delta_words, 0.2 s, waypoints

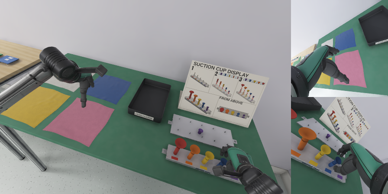R 393 546 252, 15 96 22, 27 -25 93, 40, tips 15 19 124, 24 75 125, 6 74 125, -10 40 66, -22 40 60. L -188 391 424, 0 100 0, 5 0 -100, 96, tips 15 12 123, 21 -106 124, 4 -106 125, -13 -107 122, -28 -104 102. Base. Camera 619, 8 67 74, 99 -11 0

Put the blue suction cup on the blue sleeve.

R left 1 up 10 away 1 close 1t500500500i500500500m500500500r500500500l500500500 L left 1 away 1 tipaway 0 B500500500
